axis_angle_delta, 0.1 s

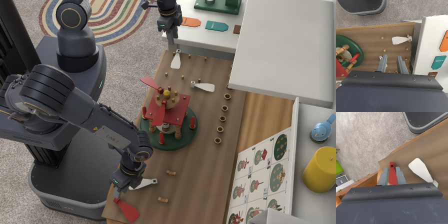R 387 -322 66, -28 -28 -92, 37 85 -37, 22. L 409 279 181, 13 -1 -99, 18 98 2, 27. Base. Camera 672 -711 1106, -17 56 -81, 97 25 -3

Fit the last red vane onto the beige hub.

right position: 0.0 0.0 0.0
left position: -0.6 3.9 -2.0; rotation: -0.08 -0.09 0.99 9.1
base: 0.0 0.0 0.0
